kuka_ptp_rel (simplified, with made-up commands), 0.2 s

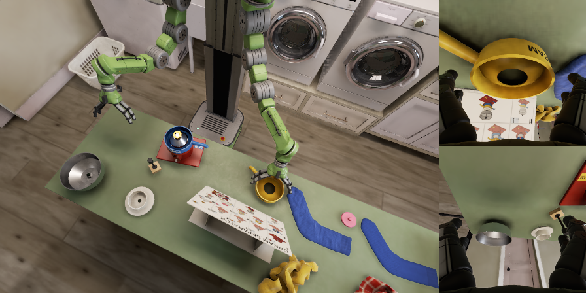R joints 11 15 43 67 54 -123 -68, 662 -264 189, 45 10 -89, -23 97 -1, 126, tips 19 -90 137, 18 89 137, -18 89 137, -18 -89 137. L joints 40 25 30 41 38 -85 -97, 609 568 43, 46 9 -88, -18 98 0, 126, tips 19 94 133, 18 -95 134, -18 -95 134, -18 95 134. Torso joints 765. Base. Camera 981 417 1080, -40 -15 -90, -41 91 3

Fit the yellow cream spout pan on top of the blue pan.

R: PTP_REL {A1 0.01, A2 -0.07, A3 0.06, A4 0.06, A5 0.04, A6 -0.05, A7 0.03}
L: PTP_REL {A1 -0.22, A2 1.86, A3 -2.05, A4 -1.62, A5 -0.78, A6 2.30, A7 -1.09}
L: SET_thumb({thumb_x 0.0, thumb_y -1.0, thumb_z 2.3})
L: SET_index({index_x 0.0, index_y -3.5, index_z -2.5})
L: SET_middle({middle_x 0.0, middle_y -2.8, middle_z -2.5})
L: SET_ring({ring_x 0.0, ring_y 4.5, ring_z -3.5})
